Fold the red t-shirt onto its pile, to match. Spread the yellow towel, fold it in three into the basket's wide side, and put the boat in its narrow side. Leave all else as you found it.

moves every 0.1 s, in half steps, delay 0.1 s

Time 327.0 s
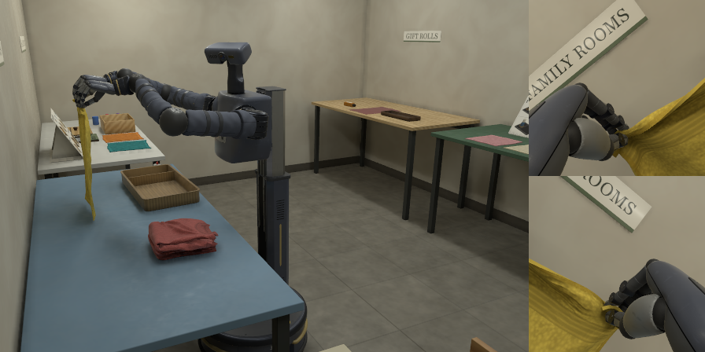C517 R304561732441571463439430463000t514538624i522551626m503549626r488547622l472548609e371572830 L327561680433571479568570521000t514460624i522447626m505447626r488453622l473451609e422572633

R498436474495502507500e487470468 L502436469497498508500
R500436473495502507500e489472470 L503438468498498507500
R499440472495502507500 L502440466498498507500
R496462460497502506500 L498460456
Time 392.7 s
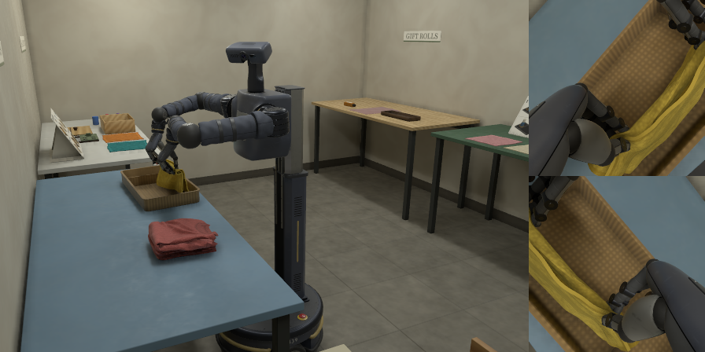C517 R372652785534593517436535431003t517533625i522550626m508551626r487547621l472549609e413589863 L392652748533593518592464515003t514467625i522450626m501450626r487453622l473451610e428594667

R471536486 L471536483e504532499
R471538486498500504500 L472536485498500504500e506540500
R472538485494500508500 L474540483497500508500e506536500
R474540486494498511500 L472540485497502511500e509538498
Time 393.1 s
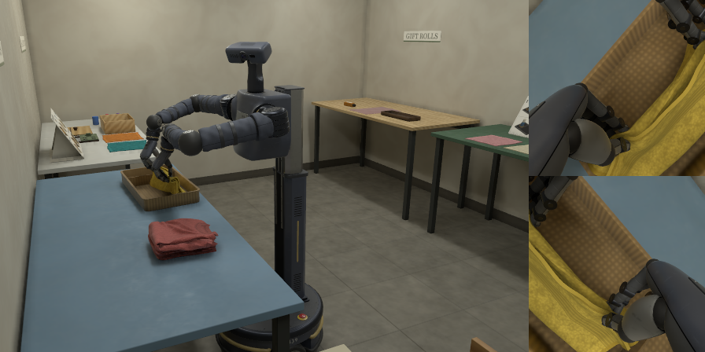C517 R366660782531594515436532431003t517533625i522550626m508551626r487547621l472549609e408591859 L386660745530594517593467515003t514467625i522450626m501450626r487453622l473451610e429601667

R474540486494498511500 L472540485495502513500e508542503
R478538488494500511500 L477540486494500514500e508534503
R482536492491500514500 L483538491492500515500e510534502
R485536492491498517500 L486536491494500517500e511542503
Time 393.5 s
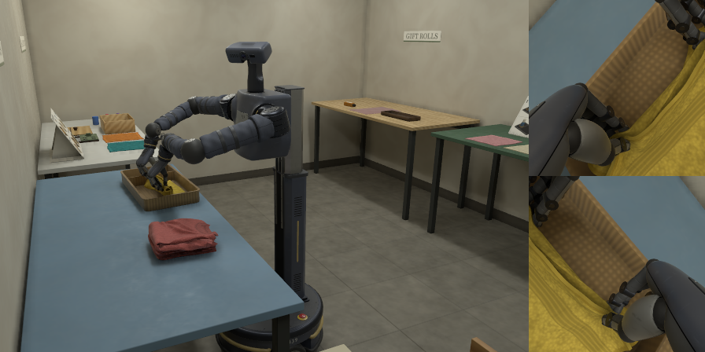C517 R360668779523597510434523429003t517533625i522551626m509551626r487547621l472549610e406594857 L380669742521597513596477516003t514467625i522449626m501449626r487453622l473451610e431609667

R486534494492498515500 L488532492494502517500e514544504
R493520495494500508500 L492520494e510526502
Le503510503
hold
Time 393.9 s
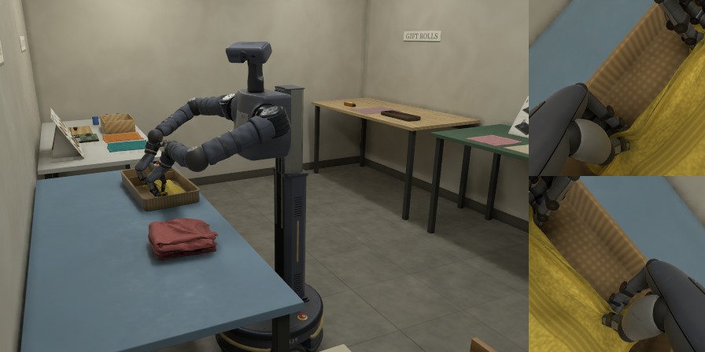C517 R358673778516599506433515428003t517534625i522551626m509551626r487547621l472549610e407595857 L378673741514599510598484515003t514467625i522449626m501449626r487453622l473451610e433616668

hold
R499504501497500508500 L501504501497500508500e506514503
R499510501492500515500 L501508501494500514500e511528503
R501512501491500517500 L501510501492500515500e510526505
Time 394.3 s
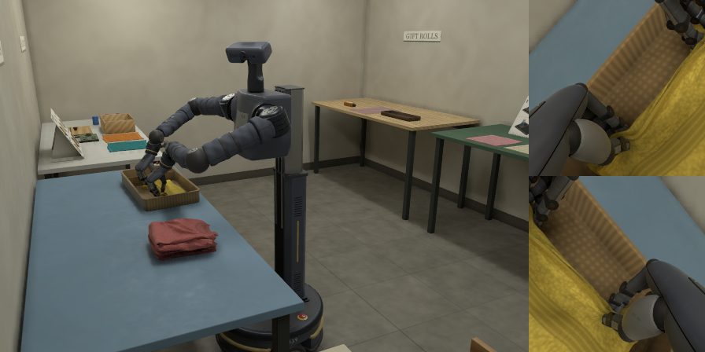C517 R358674778511599503432510427002t517534625i522551626m509551627r487547621l472549610e408595858 L378674741509599507598490516002t514466625i522449626m501449627r487453622l473451610e435619668

R501510501492500515500t503540480i496476488r500501500 L501508501492500515500t506458479i496524488e510524505
R499506501495500510500t501529488i498487494m496495495r499507501l498506501 L501506501495500510500t504470487i498513494m503506495r500493501l499495500e508518503
Rt498504498i499507500m495513500r499517502l498516501 L501504499498498504500t501496498i499493500m502489499r499484501l497481501
Rt497485500i500521499m497518499r499525501l499523500 Lt500515500i500480500m501481499r499476500l498474501
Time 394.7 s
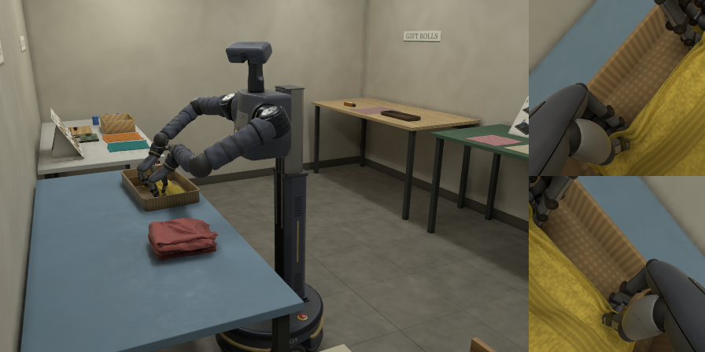C517 R358675778503600499432502427004t517536624i522554627m506556626r487553622l470555610e410595860 L378675741501600504599498516005t515465625i523446627m502445626r487446623l472446610e436622669

Rt498481500i499521499m498520499r500518500l502522499 Lt500519500i499480500m501480499r500481500l500479500
Rt498479500i499521498m499516499r502509499 Lt500520499i498480497m502483498r501491499
Rt499485499i499508499m499508499r501507499l502507499 Lt500514498i499491498m501492499r501493499l502494498
Rt499490499m500502500 Li499497499m501498500
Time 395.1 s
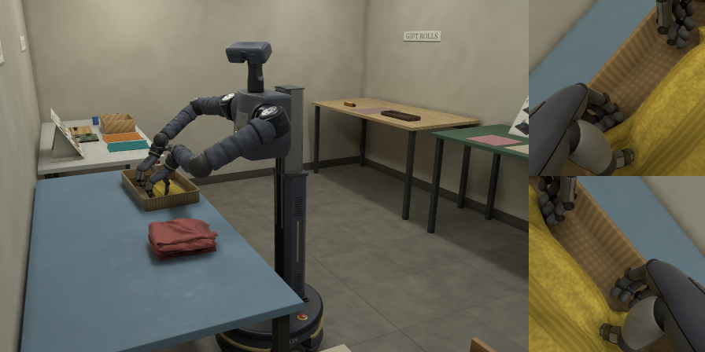C517 R357676778503600500432502427046t515517624i521578625m504577625r488572622l472577609e410595860 L378675741501600504599498517046t515484624i521423625m504424625r487428622l472425610e436622669

Ri500498500 Li500501501
Rt500497500i500498501 Lt501491500m500500501r500501500l500502500
Rt500499500m500499500 Lt502476498i500507499m500503499
Rt500502500 Lt503464493i500514497m500506498
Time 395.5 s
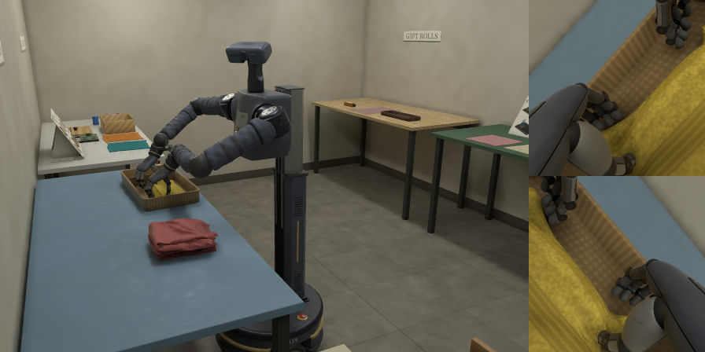C517 R357676778503600500432502427049t514511623i521576626m504576625r487576622l473578609e410595860 L378675741501600504599498517040t516479623i521425625m504424625r487426622l472424609e436622669

Rt500503501 Lt502468491i500515496m500508497r500502500l500502500
Rt500504501 Lt501485496i500509498m500506499r500505500l500505500
Rt500504501 Lt500499501i500503500m500504500r500507500l500507500
Rt501504501 Lt499504503i500502501r500506500l500506500
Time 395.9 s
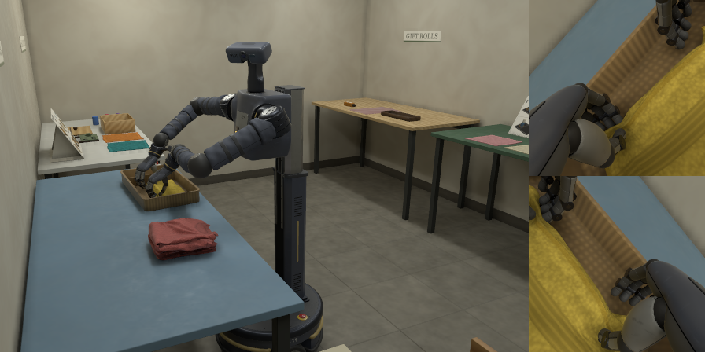C517 R357676778503600500432502427045t515515624i521575626m504575625r487576622l473578609e410595860 L378675741501600504599498517007t517456619i521435623m504432623r487431622l472429609e436622669

Rt501504500 Lt499507503i500501501m500501501r500505500l500505500
Lt499506503m500501501r500504500
Rt500503500 L500500500t499505502l500503500
Rt500502500 Lt499505502i500499501r500502500
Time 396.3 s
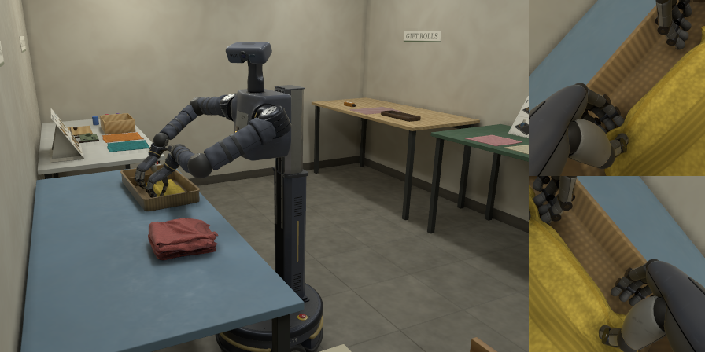C517 R357676778503600500432502427041t515519625i521575626m504575625r487576622l473578609e410595860 L378675741501600504599498517014t515464622i521435625m504434625r487436622l472435609e436622669

Lt500504501r500502500l500502500
Lt500504501
Ll500502500
Lt500502501r500501500
Rt500499500i500502500m500502500r500501500l500502500 Lt500502501m500500501l501500500
R499494499497498503500t500498500 L496496498500502503500t500506501i500497500m500497501r500496500l500495501
R496490496496498504500t500496500i500503500m500503500r500503500l500503500 L492492497498502507500t500507501r500493500l500493500
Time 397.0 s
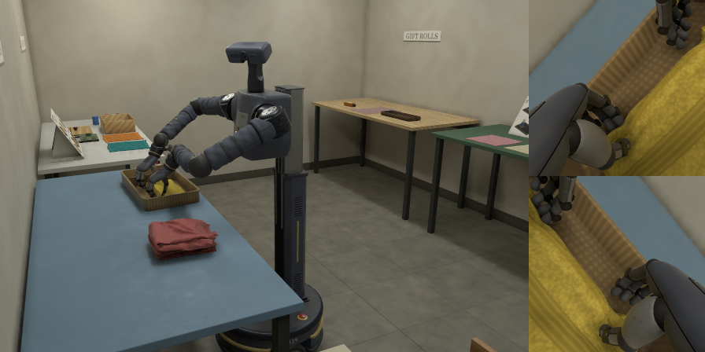C517 R357675778503600499432502427042t515519625i521576626m504576625r487577622l473578609e410595860 L378675741501600504599498516019t515468624i521434625m504433625r487438622l473436609e436622669

R493490495494500503500r500502500 L493490495498500507500t500516500i500488500m500489500r500488500l499484500
R493490495494500503500t500497500i500502500m500502500r500503500l500502500 L494488497498500507500t500506500i500497500m500498500r500494500l500494499
R496486498496500504500 L494486497498500507500t500511500i500491500m500491500r500489500l500489500
R497482500497500506500t500498500i500502500m500502500r500502500l500502500 L494484497500500506500t500502500i500498500m500498500r500495500l501498500
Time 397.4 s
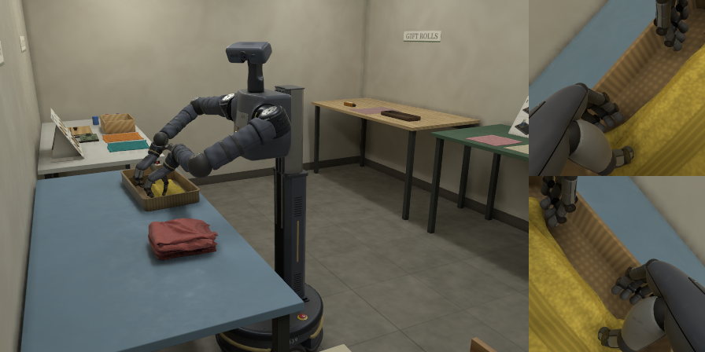C517 R356673777501600495432497427049t515515625i521578626m504579625r487579622l473581609e411594861 L376673740496600503599504516038t515480624i521426626m504427625r487428622l472424609e436621668

R496480498494500505500 L496482498500500506500t500507500i500493500m500493500r500492500l501494500
R496480498494500505500t500498500i500502500m500502500r500502500l500502500 L499482499498500507500t500502500i500498500m500498500r500497500l500498500
R499482499496500504500 L499482499t500505500i500496500m500496500r500496500l500496500
R499480499497500503500t500498500i500502500m500502500r500502500l500502500 L497478497498500504500i500497500m500497500r500497500l500496500
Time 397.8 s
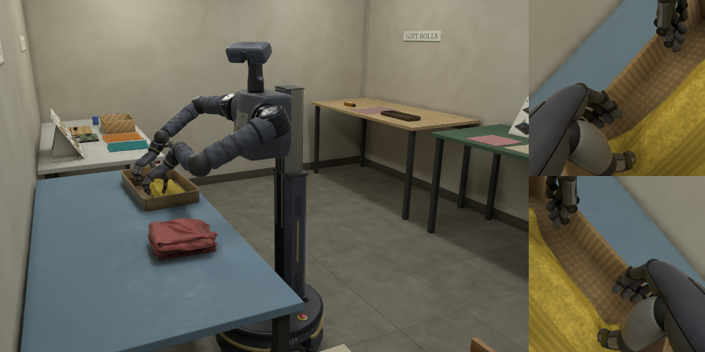C517 R355669777496600492433491427052t515513625i521580626m504581625r487581621l472583609e413593862 L375669740491600502598508516049t515485624i521421626m504421626r487420622l472419609e435620667

R500466500 L500466500t500503500i500497500r500497500
R504454502t500498500i500502500m500502500r500502500l500502500 L504454502t500503500i500497500m500497500r500497500l500498500e490474495
R504450502t500498500 L506448503l500499500
R504454502 L504454502
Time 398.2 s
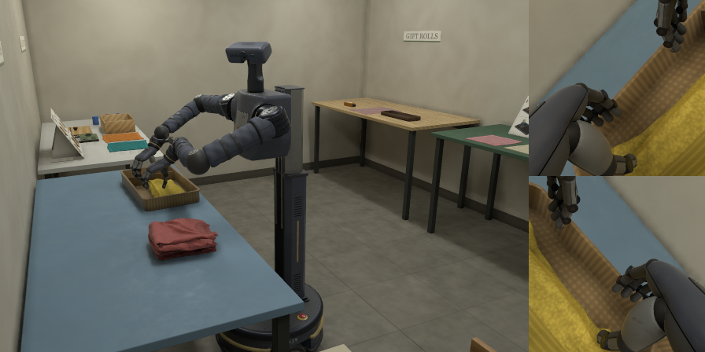C517 R355661777496599491433490427056t515511625i521582626m504583625r487583621l472585609e415591864 L375661740490599501598510516056t515489625i521418626m504418626r487417622l472415609e434615667

R503472500 L503474500
L500492500
hold
L500500500
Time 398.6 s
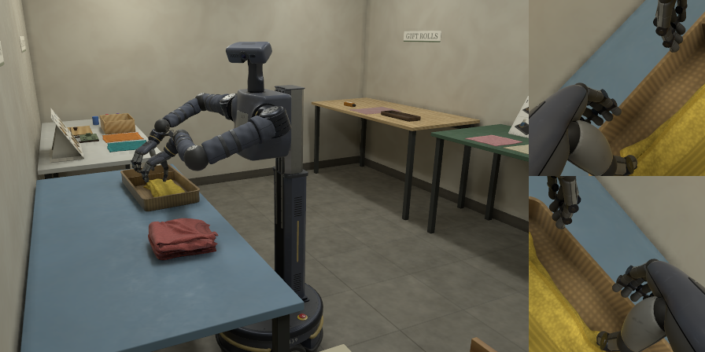C517 R356656777496599491433490427058t515510625i521583626m504583625r487584621l472586609e416590865 L376656740490599501598510516058t515490625i521417626m504417626r487416622l472414609e433614667

hold
hold
R507506505505502493500 L504506504503502494500
R519514512512504484500 L509516513508502482500
R525518515515504478500 L515524519510504472500
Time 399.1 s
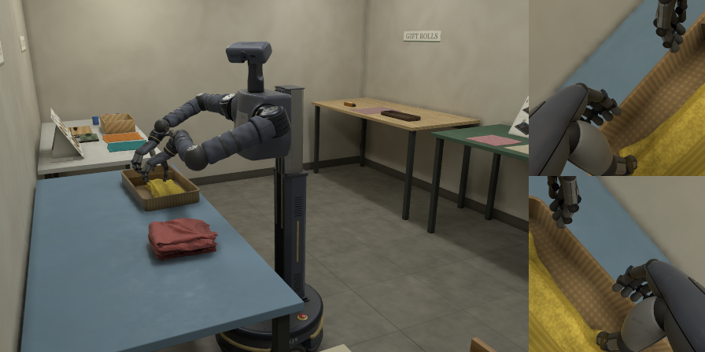C517 R357657778499600493431495427058t515510625i521583626m504583625r487584621l472586609e416590864 L376657741493600503599506515058t515490625i521417626m504417626r487416622l472414609e433615667

R526520517517504474500 L516526521510504469500
R526522517517506474500 L516526521511504471500e495500513
R528522515518506475500 L515526519511504471500e492488510
R522524512514504482500 L512526513508502479500e494490508
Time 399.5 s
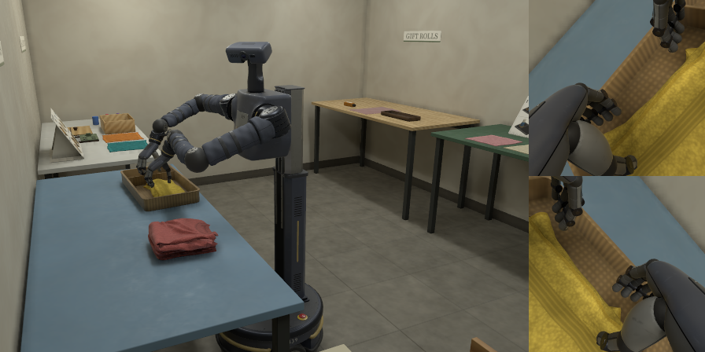C517 R364662782518598505430517431058t515510625i521583626m504583625r487584621l472586609e413591862 L381663745516598511598483512058t515490625i521417626m504417626r487416622l472414609e433615670

R511526506506500492500 L507528507
R506528503 L503530500
R503528500500500500500 L503528500500500500500
R507522502 L507522502
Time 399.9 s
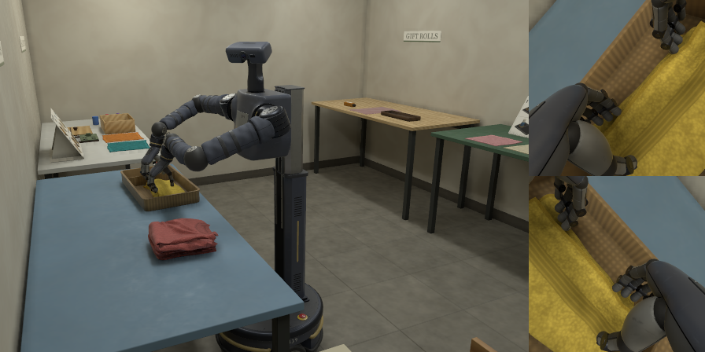C517 R366668784525596510431524432058t515510625i521583626m504583625r487584621l472586609e411593861 L382669747523597513596476511058t515490625i521417626m504417626r487416622l472414609e433617671

R513510505 L514510506
R519504509 L519504509
R522502510 L521502508
R518504508 L520502507
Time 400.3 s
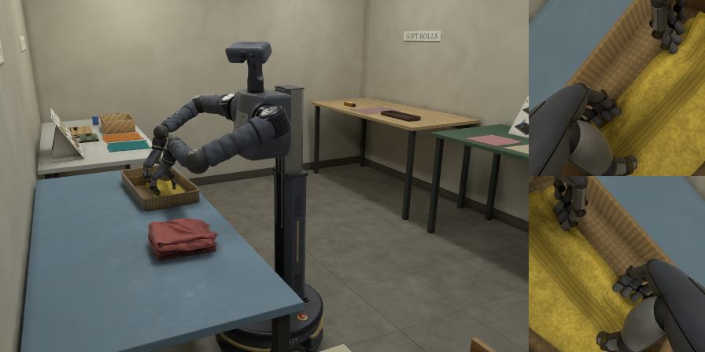C517 R369670785524597510430524432058t515510625i521583626m504583625r487584621l472586609e414592863 L385672748523597513596476511058t515490625i521417626m504417626r487416622l472414609e434619671

R515506505 L515502505
R513506505 L513504505
R511506506 L511504506
R511508506 L511504506
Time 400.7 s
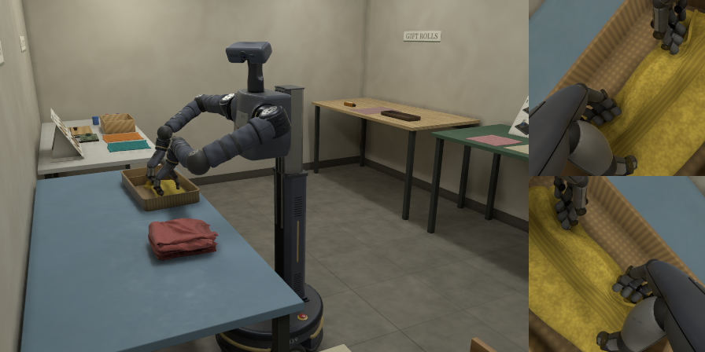C517 R372671787524597510430524432058t515510625i521583626m504583625r487584621l472586609e416591864 L389672750523597513596476511058t515490625i521416626m504416626r487416622l472414609e434620671

R511508503 L510504505
R507506502 L508506503
R506506503 L507506502
R504500502 L504496502
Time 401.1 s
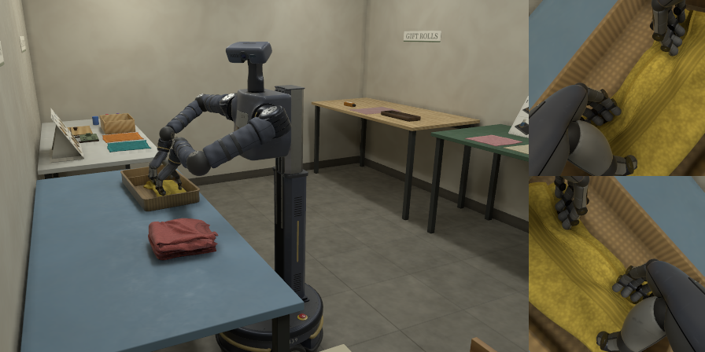C517 R374673787524597509430524432058t515510625i521583626m504583625r487584621l472586609e416591865 L390673751523597513596476511058t515490625i521416626m504416626r487416622l472414609e435621672

R501488501 L501484499i500501500
R500478500m501500500 L499476499e492482497
R499474499 L499474499
R493464495 L493464498
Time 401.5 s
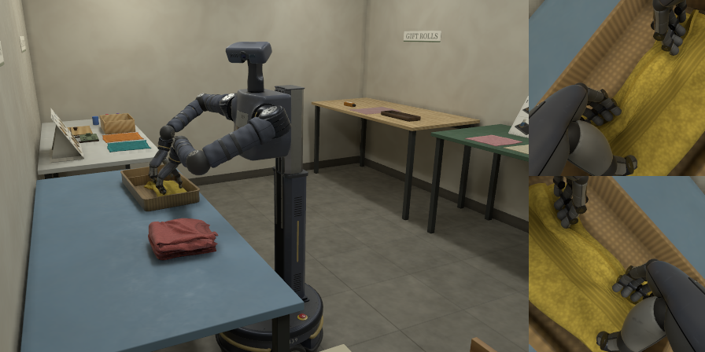C517 R375670788524597510430524432058t515510625i521583626m504584625r487584621l472586609e417590865 L391670751523597513596476511058t515490624i521417626m504416626r487416622l472414609e433618671

R485452492 L486452494
R481444491m499500500 L481444491
R478444490 L479444489e485448492
R485458492 L485458492e485446492
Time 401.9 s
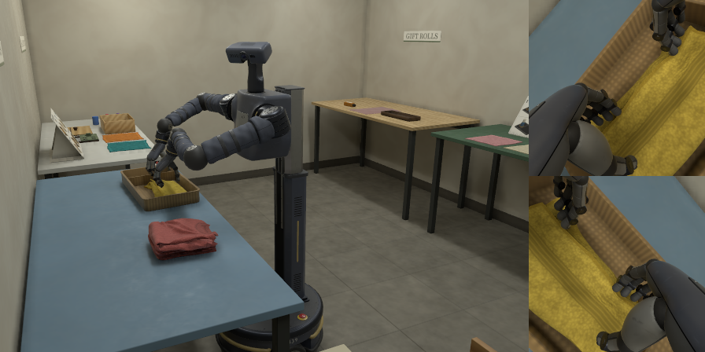C517 R371659786524597510430524432058t515510625i521583626m504584625r487584621l472586609e417589865 L388659749523596513596476511058t515490624i521417626m504416626r487416622l472414609e431611670

R494482497 L493480495e493472495
hold
hold
hold
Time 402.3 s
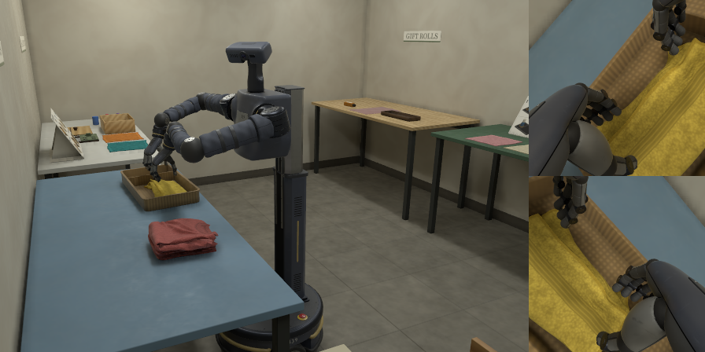C517 R370655786524597510430524432058t515510625i521583626m504584625r487584621l472586609e416589865 L386655749523596513596476511058t515490624i521417626m504416626r487416622l472414609e430607670

hold
R490506498500502500500t500497500i500504500m500503500r500503500l500504500 L495506491500496500500t500503500i500496500m500497500r500497500l500496500
R479510495501506501500t500496500i500505500m500504500r500504500 L492512483499492499500t500504500m500496500r500496500
R475512493503508500500t500494500i500507500m500506500r500506500l501503500 L491514478499490499500t500506500i500494500m500494500r500494500
R476512495503506500500i500504500l500502499 L491514478499490501500t500504500m500497500r500496500l500498499
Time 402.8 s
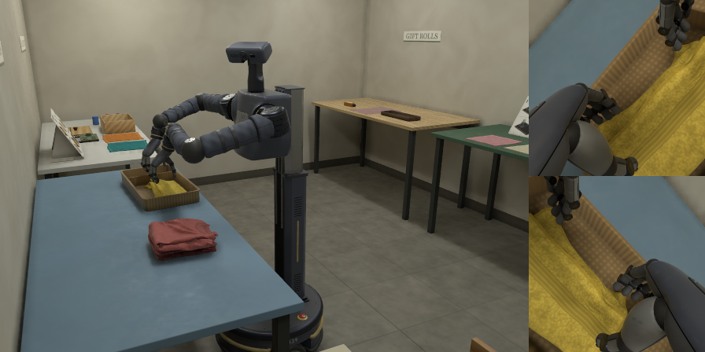C517 R366657785525596510428525435066t515507625i521588626m504587625r487588622l472590609e414590863 L385657746523596513596475516066t515493625i521413626m504413626r487412622l472410609e431608668

R476512497501506501500t500493500i500506500m500506500r500506500l500505498 L490512480499490501500t500507500i500494500m500494500r500494500l500495498
R476512495501506501500t500495500e482500489 L490512480499490499500t500504500i500496500m500496500r500496500
R476512495501506501500t500493500i500506500m500507500r500507500l500506498 L491512478499488499500t500507500i500493500m500493500r500493500l500494498
R476510495500506500500l500504498 L492512480499490499500l500496498
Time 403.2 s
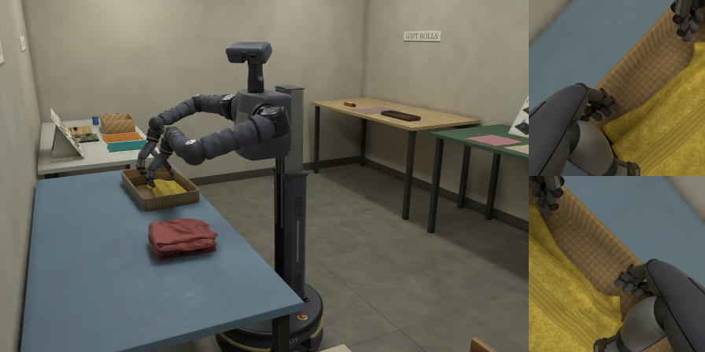C517 R361660784524597510425525439079t515500625i521594626m504594625r487594622l472595607e410591860 L382660741522597514594475524078t515499625i521407626m504407626r487406622l472405607e431609667

R487508498 L494508487
L499502496499498501500
hold
L501498501500500500500
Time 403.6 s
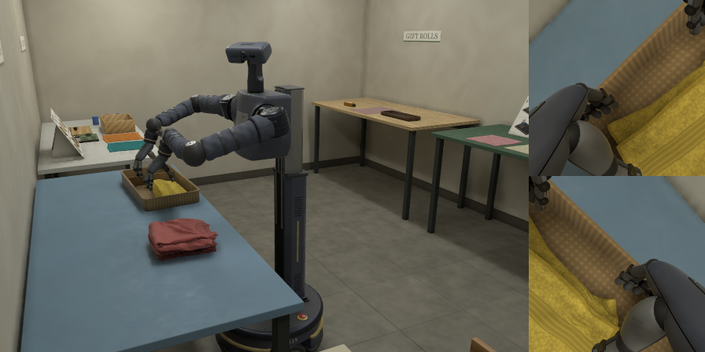C517 R359661784525596509424525440085t515497625i521596626m504597625r487597622l473594607e409591860 L382661739521597514593476526085t515503625i521403626m504404626r487403622l473406607e432610666

hold
R500500500501500501500t500503500i500498500m500497500r500498500l499502499 L500502500t500497500i500503500m500502500r500503500l499498499
R501508501502498509500t500508501i500497500 L503508497497502506500t500491501i500504501
R503514506502498514500t500502500i500498500r500497500l499500500 L506514495495506510500t500498500i500502500m500503500l499500500
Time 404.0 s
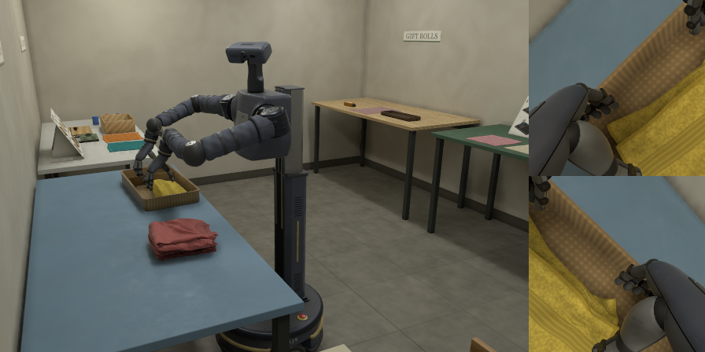C517 R359662784522597510424524439080t515499625i521595626m504595625r487596622l473593608e409591860 L382662739520597513594477526080t515500625i521405626m504405626r487405622l473407608e432610666

R504516507501498516500t500503500r500496500 L507516493494506511500t500496500i500502500m500501500r500503500
R504516507502496517500t501513500i500493501m500495500r500495500l500499500 L507516493494506511500t501486500i500507500m500504499r500505500l500501500
R504518507503496516500t500502499i500497499 L507518493494506511500t500498500i500503500m500505500
R504518507503496516500t500501499i500498499m500495500r500495500l500498501 L507518493494506511500t500498500i500502500m500505500r500505500l500502501
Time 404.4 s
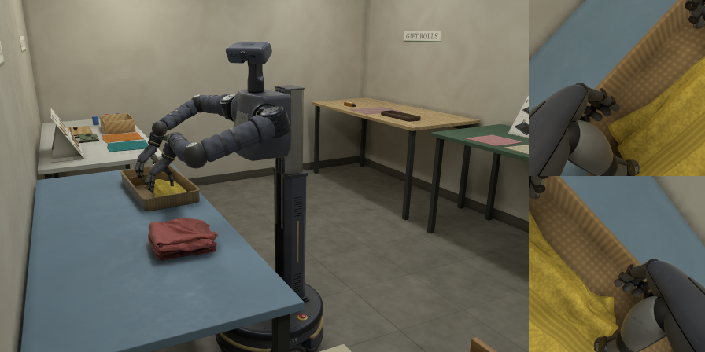C517 R359665785510599512423515438066t515509625i521589626m504591625r487591622l473589609e412592862 L383665738512599508597486522065t515490625i521411626m504409625r487409622l473411609e433611664

R503518506502496517500t500498499i500499499m500496500 L509518492492506510500i500502499m500505500r500504500e502498493
R504518507502498517500t500505500i500498500m500498500r500495500l499499500 L509516492492506510500t500500499i500502499m500505500r500505500l499502500
R504518507502498517500t501520499i500490501m500495500 L506516492494506511500t500499499i500503499m500505500
R504518507502496514500t500505500i500497500m500499500 L506518495494506511500t500498499i500504500
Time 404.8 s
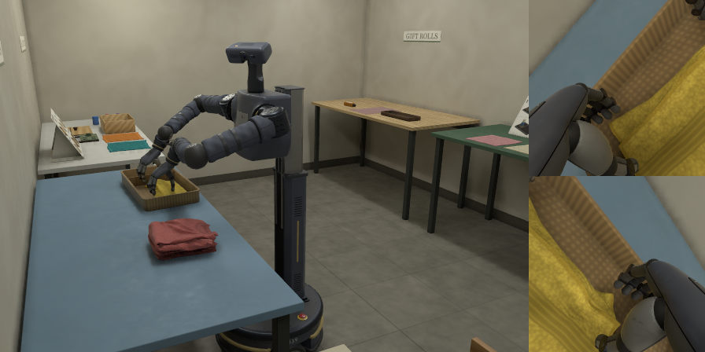C517 R359669787497599514423506437060t515511624i521587625m504587625r487586622l473587610e414592863 L384669736505600502598495518064t515493624i521413625m504415625r487415622l473414610e434612663

R503520503t501516498i500490499m500494499 L504520496t500495500i500505500
R501522501500500503500t499491500i500501499m500499500 L501522499t500485499i500510500m500504499
R500522500i500502500 L500524500t500499500i500501500m500501500
R501522501 L500522500m500499500
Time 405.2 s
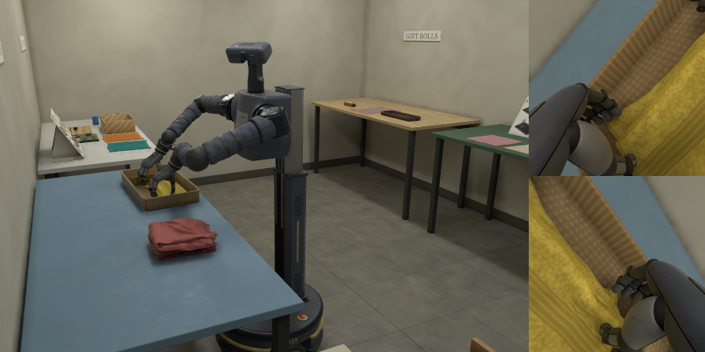C517 R360674788493599514423504436054t515514624i521583625m504584625r487585622l472587609e414593863 L384674735502600500599498517048t515483624i521421625m504418625r487415622l472414609e435614663

R503522500t500494500m500501500 L501522499
R503522500t500494500i500502500m500503500r500502500l500502500 L503520500t500504500i500497500m500498500l500499500
R499516501500504500500 L500512500t500503500
R496510504500508500500t502493501i500503500m500503500r500503500l500502500 L497506500500498500500t500504500i500497500m500498500r500499500l500498500
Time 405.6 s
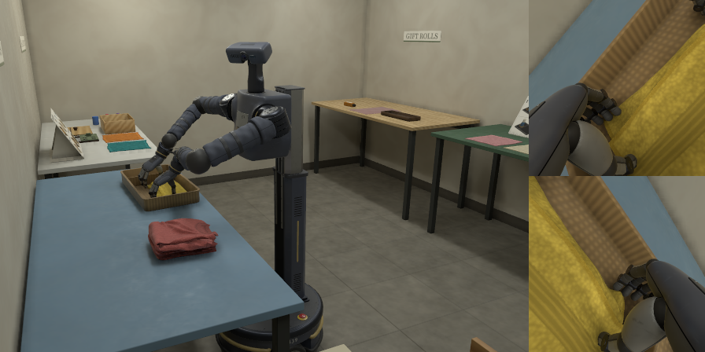C517 R360677787493599514423504436062t513509624i521586625m504586625r487587622l472589609e413594862 L385677735502600501599498517057t515489624i521416625m504416625r487415622l472413609e435616663

R494510505501510501500t502492501i500503500m500503500r500503500l500502499 L496506498500496500500t500505500
R494510505501512501500t503492500i500503500 Lt500506500i500497500m500496500r500498500l500499500
R494510505500512500500t502490500i500503500m500503500r500503500l500504499 L499504499500496500500t500506500i500497500
R495510507500510500500t503489499i500504500m500504500r500504500l500506498 L499504499t500507500i500496500m500495500r500498500l500499500
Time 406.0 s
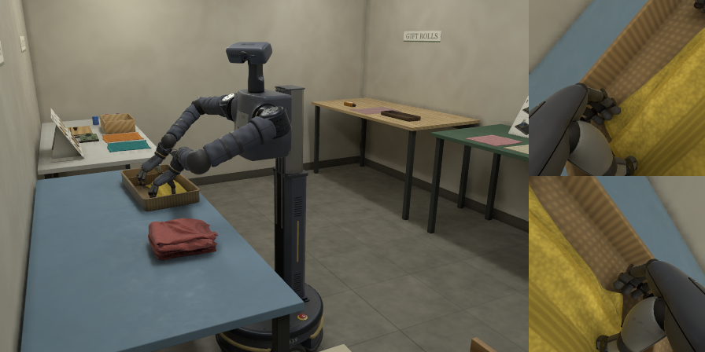C517 R358677787494599516418504443070t514504624i521589625m504589625r487590622l473589609e412595861 L384677735502600501598498519063t515491624i521414625m504414625r487414622l472411609e435617663

R497510506501510501500t503490499 L499504499
R497510506500510503500t503490499i500504500m500504500r500504500l500504498 L499504499499498501500t499507500m500496500r500498500l500498499
R496508504500510503500 L499504499499496501500t499506500m500499500
R494508505500512503500t503492499i500504500m500504500r500504500l499504498 L499504499t499506500i500499500r500498500l500497499
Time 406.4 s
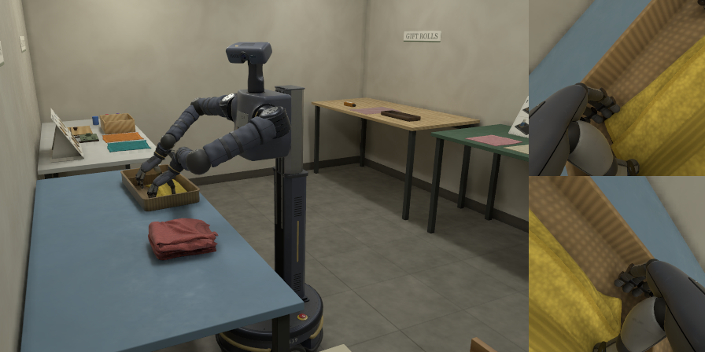C517 R357677788494598517414504449084t515495624i521594625m504594625r487594622l473593608e410596860 L383678734501600501598499521070t516496624i521411625m504410625r487412622l473412609e435617664

R496508504500512503500 L499504499500498500500
R496508504501510501500t502495500i500504500m500504500r500504500l499506497 L499504499500496500500t499506500i500499500r500498500
R496508504501510501500 Li500499500l500498499
R496506504500510503500t502499500 L500504500500498500500t499503500
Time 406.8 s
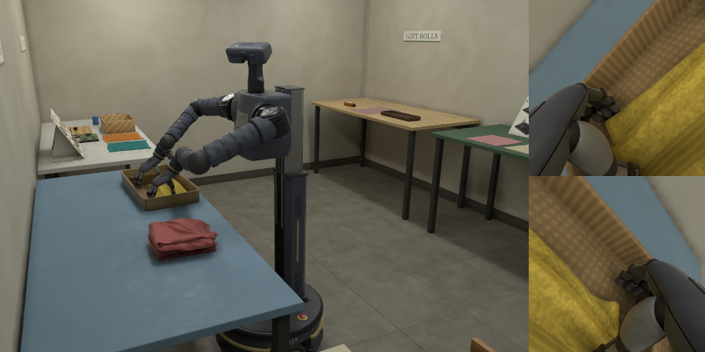C517 R355677788495598518410504456094t515489623i521598625m504598625r487599622l473595607e409597859 L383678734501600501597498523075t515500624i521410625m504410625r487410622l472408608e435617664

Rt502502501
R500506503499502501500t502503501 L501504499t500497500i500503500m500501500r500506500l500504500
Rt502505501 Lt500490500i500506500m500503500e499494499
Rt502506501 Lt501483500i500509500m500505500l499502500
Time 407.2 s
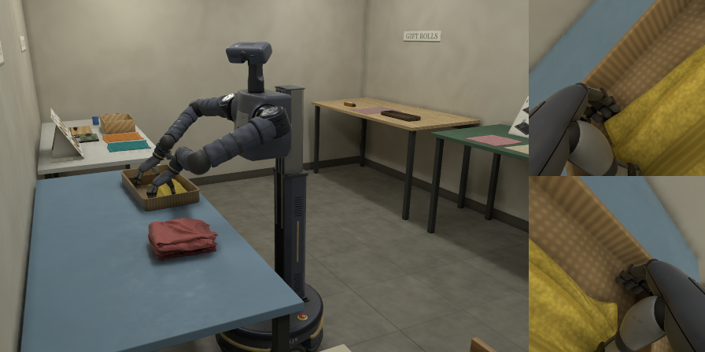C517 R355677788496598518409504459095t515489623i521599625m504598625r487599622l473595607e409597859 L383678734502600501597498523072t515499624i521412625m504411625r487414622l474415610e435617664

Rt502507501 Lt500485500i500507500r500504500l499500499
Rt502508502 Lt500490500i500505500m500505500r500505500l499502498
Rt502509502 Lt500495500i500504500m500505500r500507500l499504498
Rt503510502 Lt500497500m500505500r500507500l499505498
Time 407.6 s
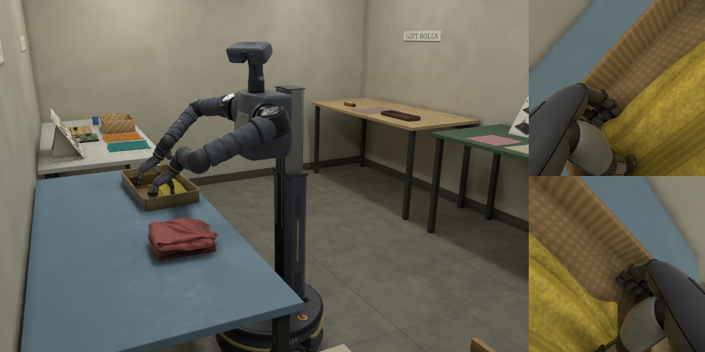C517 R356677788496598518409504459094t515490623i521599625m504598625r487599622l473596607e409597859 L383677734502600501597498523055t515488624i521420625m504417625r487420622l473420610e435616664

Rt503510503 Lt500498500i500503500
Rt503511503 Lm500502500r500504500l500502500
Rt503511503 Lm500502500r500503500l500502500
Rt502509502i500498500m500498500r500499500l499502499 Ll500502500
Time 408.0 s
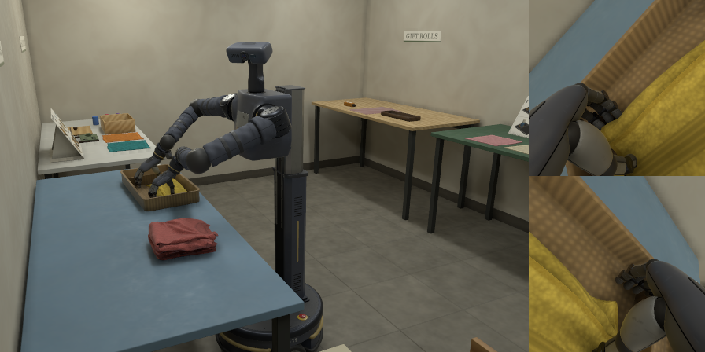C517 R356677788496598518409504459092t515492624i521599625m504598625r487599622l473596607e409597859 L383677734502600501597498523052t515488624i521422625m504420625r487425622l472423609e435616664

R497498500t501509502i500497501r500494500l499499501 L496496498t500499500i500499500m500500501r500499500l500499500
R499488499t500502501i500499500m500499500r500499500l499500500 L496484498i500498500m500499500r500496500l500496500
R499478499t500505501i500498500m500499500r500495500l500499501 L499476499t500502500i500494500m500495500r500490500l500491500
R500472497t501517502i499492501m500496500 L500472500t499500500i500497500m500498500r500493500l500494500
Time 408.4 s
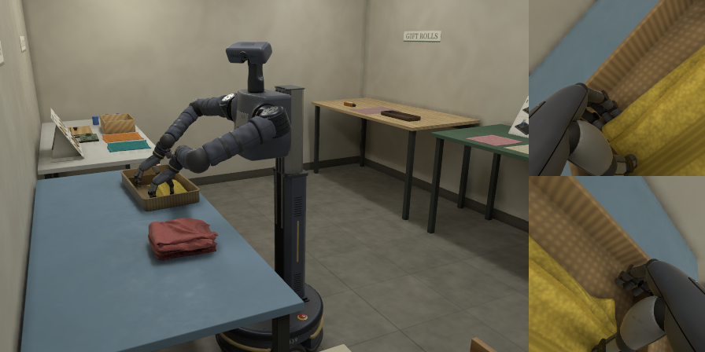C517 R355675788496598518409504459087t515495625i521596626m504597625r487596622l472595607e409596859 L383675734501600501597498524053t515488624i521420625m504420625r487422622l472420609e435615664

R505474493497494497500t500503500i500497500m500495500 L497474506501502499500t500502500i500496500m500497500r500494500l500494500
R509482489492484491500t500501499i500497500m500495500r500497500l500498501 L494482514502504496500t500501500i500499500
R511486485491480487500t500500498i500500499m500495500r500496500l500498501 L491486519503506494500
R509488486491478487500t500505499i500498499m500495500r500495500l500497501 L489488521506508495500t500499500
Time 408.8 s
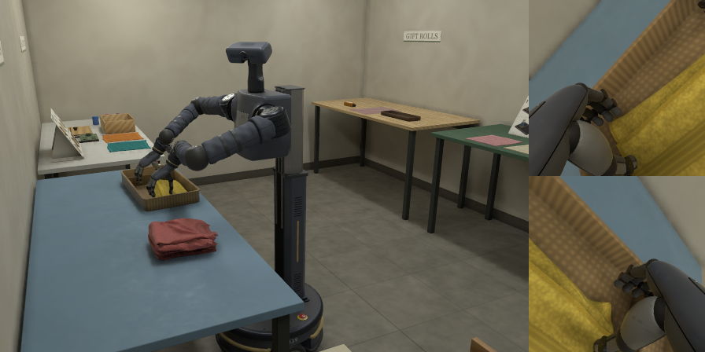C517 R357670786500599513414507450075t515501625i521592626m504591625r487591622l473591608e411594861 L382670737504600502598496521058t515490625i521417625m504417625r487416622l472414609e433613665

R509488486491478487500t500507499i500497499m500495500r500495500l500497501 L489488521506508495500t500499500l500501500
R511488485489478485500t500503500i500496500m500495500r500495500l500496500 L489488518505506493500i500501500m500501500r500501500
R512486484488478487500t500504500i500494500m500495500r500495500l500496500 L489486521505506493500
R509486486489480488500t500504500i500494500 L489486521504508496500
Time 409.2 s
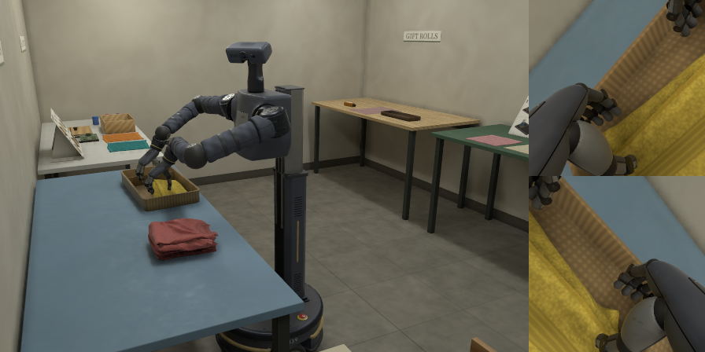C517 R360668782508599506424510435063t515508625i521587625m504585625r487585622l473586609e412593862 L380667741509599506598490515057t515489625i521418625m504417625r487417622l472415609e432612668

R506492489493486490500t500508500i500496500m500499500 L494492514503506497500
Rt500499500i500499500m500499500
R501498499499498499500t500506500i500496500m500497500
Rt500499500i500499500m500499500 L500500500
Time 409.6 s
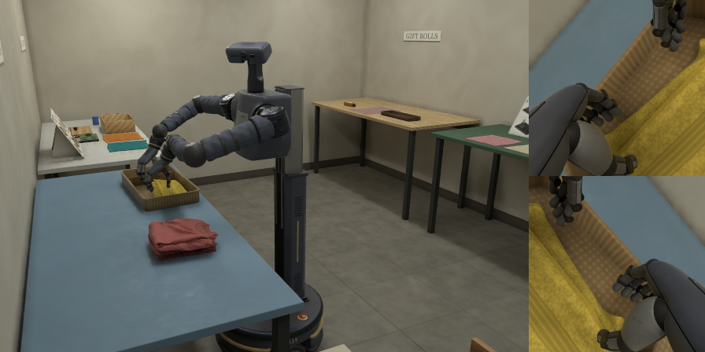C517 R361667781513599504429512430056t515512625i521583625m504583625r487583622l473585609e412592862 L379666743511599507599488513056t515489625i521418625m504418625r487417622l472415609e432611669

hold
Rt500501500i500498500m500498500r500498500l500499500
R493502501501498501500t500504500m500498500r500497500l500497500
R487504504504496502500t500501500i500499500m500499500r500498500l500497500
